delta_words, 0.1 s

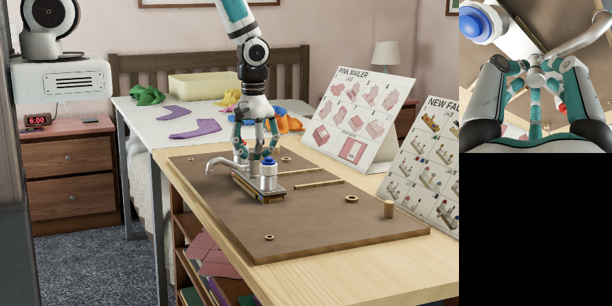R 54 345 1295, 0 100 0, -22 0 97, 40, tips 0 -28 147, 26 -8 147, 16 22 147, -16 23 147, -27 -9 147. Base. Camera 457, -1 26 97, 100 2 0

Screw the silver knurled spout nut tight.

R right 0 ccw 27 close 1t500500500i500500500m499501500r500500500l499500500 B500500500
